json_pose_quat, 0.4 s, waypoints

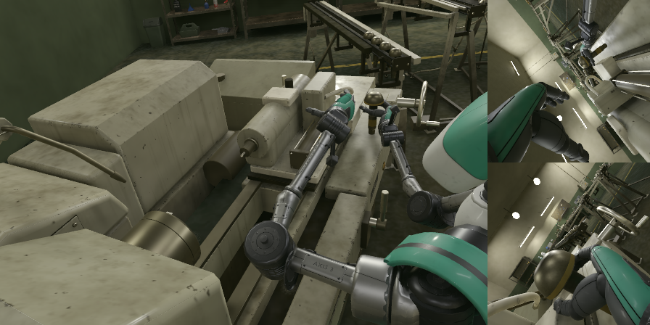R 700 -532 119, 99 -9 10, -9 -100 0, 59, tips 15 11 124, 21 85 125, 4 86 125, -18 145 98, -39 124 84. L 580 -134 301, 95 -30 -11, 31 94 12, 94, tips 15 8 124, 21 -101 126, 4 -101 125, -12 -102 122, -28 -101 104. Camera -53 612 778, 69 -46 -55, -62 -77 -14
{"right": {"position": [0.700, -0.532, 0.119], "rotation": [0.033, 0.668, -0.033, 0.742], "gripper": 0.059, "thumb": [0.015, 0.011, 0.124], "index": [0.021, 0.085, 0.125], "middle": [0.004, 0.086, 0.125], "ring": [-0.018, 0.145, 0.098], "little": [-0.039, 0.124, 0.084]}, "left": {"position": [0.580, -0.134, 0.301], "rotation": [0.663, 0.159, 0.729, -0.060], "gripper": 0.094, "thumb": [0.015, 0.008, 0.124], "index": [0.021, -0.101, 0.126], "middle": [0.004, -0.101, 0.125], "ring": [-0.012, -0.102, 0.122], "little": [-0.028, -0.101, 0.104]}}

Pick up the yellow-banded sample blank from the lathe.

{"right": {"position": [0.713, -0.529, 0.119], "rotation": [0.037, 0.672, -0.029, 0.739], "gripper": 0.069, "thumb": [0.020, 0.001, 0.123], "ring": [-0.017, 0.144, 0.098]}, "left": {"position": [0.581, -0.132, 0.299], "rotation": [0.661, 0.159, 0.731, -0.060], "gripper": 0.093, "thumb": [0.015, 0.008, 0.125], "ring": [-0.013, -0.102, 0.122]}}
